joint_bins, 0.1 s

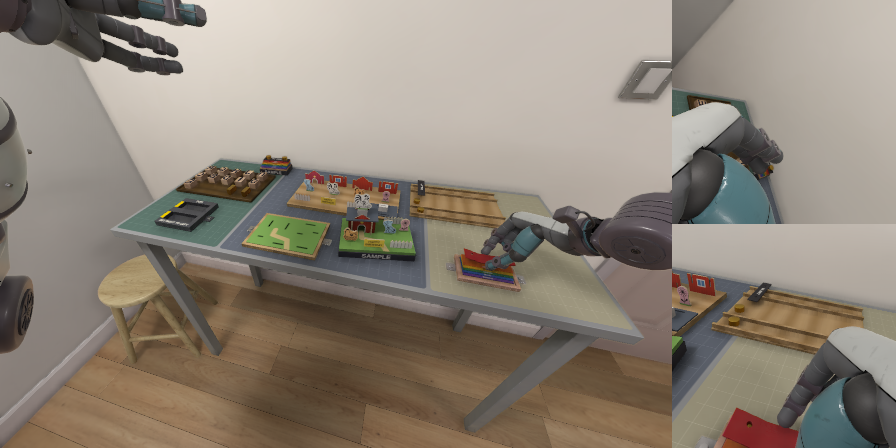R joints 104 76 -76 121 63 -49 68, 702 -288 42, 5 42 -91, 99 -13 0, 13, tips 22 34 153, 23 80 155, 9 55 86. L joints 87 48 -2 136 48 -104 133, 657 299 446, 76 -62 -21, -54 -77 33, 119, tips 21 14 152, 30 -130 154, 6 -130 154. Torso joints 331. Base. Camera 250 12 454, 78 11 -62, 14 -99 0

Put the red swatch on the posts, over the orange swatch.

128 128 128 128 128 128 128 0 128 128 128 128 128 128 128 128 128 128 128 128 128 128 128 128 255 128 128 128 128 128 128 128 128 128 128 128 128 128
